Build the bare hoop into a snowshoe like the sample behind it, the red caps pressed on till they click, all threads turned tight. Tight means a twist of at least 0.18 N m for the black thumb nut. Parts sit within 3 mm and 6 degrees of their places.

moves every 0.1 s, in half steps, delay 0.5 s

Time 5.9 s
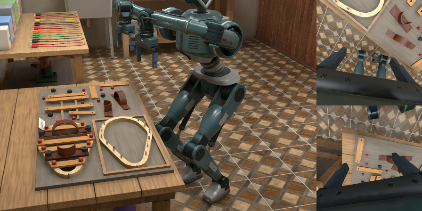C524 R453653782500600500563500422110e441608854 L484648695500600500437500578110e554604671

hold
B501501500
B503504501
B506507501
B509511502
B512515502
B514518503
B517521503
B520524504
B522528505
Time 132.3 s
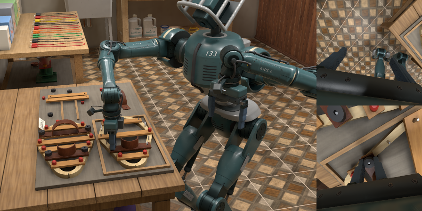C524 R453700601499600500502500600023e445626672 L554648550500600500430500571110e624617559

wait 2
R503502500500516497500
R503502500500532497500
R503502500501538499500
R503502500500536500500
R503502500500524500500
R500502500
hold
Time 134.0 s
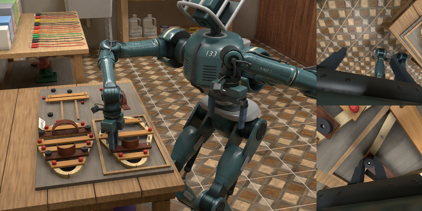C524 R453700601499600500537500593023e445625672 L554648550500600500430500571110e625617559

R500502500500512500500
R500502500500524500500
R500502500501528499500
R500502500501526499500
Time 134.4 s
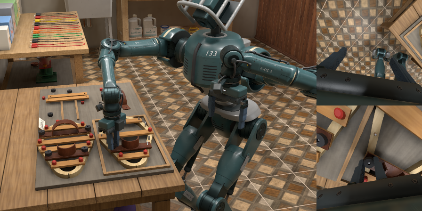C524 R453700601500600500556500583023e445624671 L554648550500600500430500571110e625617559

R500500500500518500500
hold
hold
R501502501500502500511
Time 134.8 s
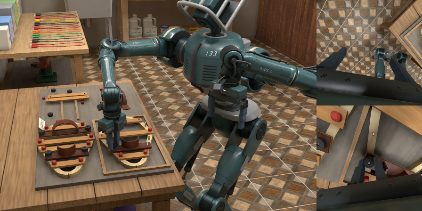C524 R453700601499600500565500576023e446623671 L554648550500600500430500571110e625617559

hold
hold
R499498499499502499500
R499496499
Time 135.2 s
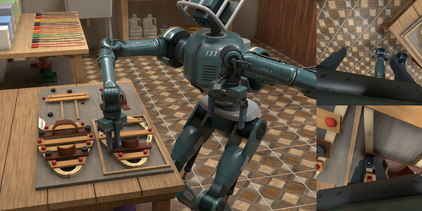C524 R453700601499600500572500570023e446623671 L554648550500600500430500571110e625617559

R500482500500500500500
R497466503
R485450522500496500500
R468446545500492500500
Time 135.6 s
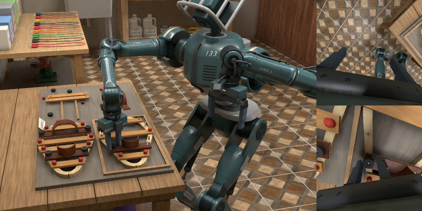C524 R453701601500600500572500569034e445623672 L554648550500600500430500571110e625617559

R449456572500486500500
R437476591500482500500
R429492604501478501500
R429498604501476501500
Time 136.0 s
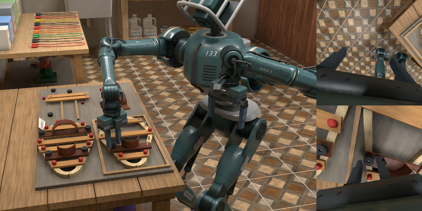C524 R453696602500600500572500569034e444620674 L554648550500600500430500571110e625617559

R431500602500476500500
R428500605500476500500
R428500605501474501500e500504594
R429500604501472501500
